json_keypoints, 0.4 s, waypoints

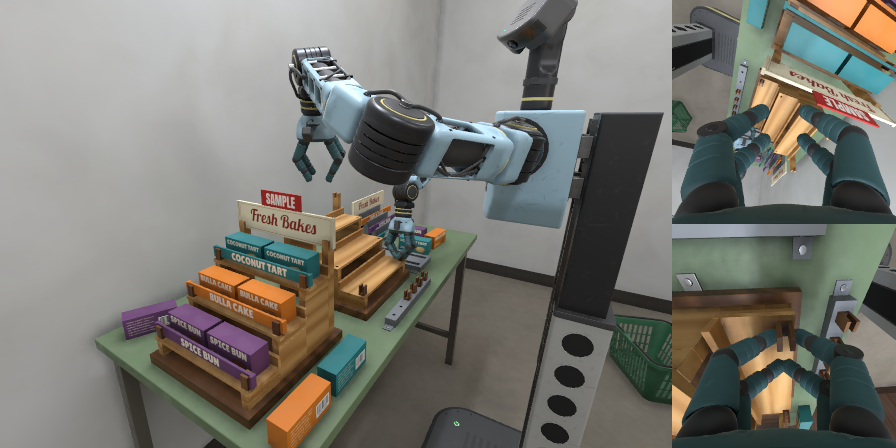R 397 -120 68, -5 24 -97, -100 2 6, 11, tips 19 -12 130, 19 15 130, -19 4 127, -19 -5 127. L 443 281 407, 9 -23 -97, 93 37 0, 30, tips 19 23 131, 19 -23 131, -19 -23 131, -19 23 131. Base. Camera 6 907 532, 51 -80 -31, -85 -53 0
{"right": {"points": [403.0, -149.1, 184.4, 412.5, -120.5, 67.2, 381.2, -119.7, 69.0], "thumb": [18.6, -12.1, 129.8], "index": [18.6, 15.4, 129.9], "middle": [-18.6, 4.4, 127.2], "ring": [-18.6, -5.5, 127.3]}, "left": {"points": [432.7, 308.8, 523.4, 466.3, 290.8, 406.9, 419.9, 272.1, 407.2], "thumb": [18.5, 23.0, 131.0], "index": [18.6, -23.2, 131.0], "middle": [-18.6, -23.3, 130.8], "ring": [-18.6, 23.2, 131.2]}, "base": [0.0, 0.0, 0.000]}

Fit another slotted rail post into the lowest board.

{"right": {"points": [403.1, -149.1, 183.9, 409.3, -120.5, 66.9, 385.0, -119.9, 68.3], "thumb": [18.6, -13.2, 129.8], "index": [18.6, 16.5, 129.9], "middle": [-18.6, 5.5, 127.3], "ring": [-18.6, -6.5, 127.4]}, "left": {"points": [432.7, 308.7, 523.5, 466.3, 290.8, 407.0, 419.9, 272.1, 407.2], "thumb": [18.5, 22.5, 131.4], "index": [18.6, -24.0, 131.0], "middle": [-18.6, -23.4, 130.7], "ring": [-18.6, 23.1, 131.2]}, "base": [0.1, 0.0, 0.000]}
